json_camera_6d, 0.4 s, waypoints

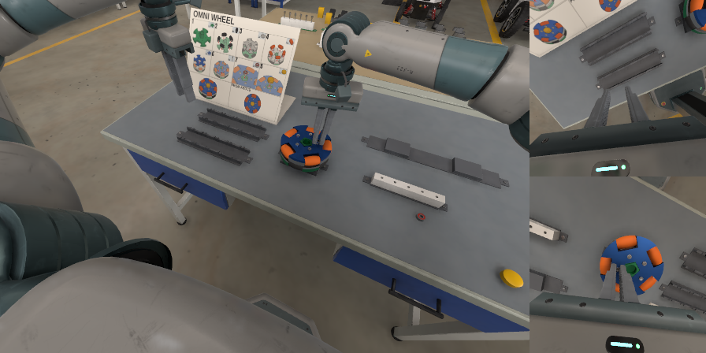R 153 -107 618, 0 60 80, -98 -17 12, 8. L -217 -229 599, 0 60 80, 71 56 -42, 35. Base. Camera 524, 0 -60 -80
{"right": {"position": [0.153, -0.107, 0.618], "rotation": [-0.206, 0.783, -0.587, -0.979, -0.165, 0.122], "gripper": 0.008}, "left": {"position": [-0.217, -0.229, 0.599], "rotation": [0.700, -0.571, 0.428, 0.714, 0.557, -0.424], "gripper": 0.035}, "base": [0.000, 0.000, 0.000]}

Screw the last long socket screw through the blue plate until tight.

{"right": {"position": [0.153, -0.106, 0.617], "rotation": [-0.953, 0.245, -0.181, -0.304, -0.761, 0.573], "gripper": 0.000}, "left": {"position": [-0.218, -0.229, 0.599], "rotation": [0.700, -0.571, 0.428, 0.714, 0.557, -0.424], "gripper": 0.035}, "base": [0.000, 0.000, 0.000]}
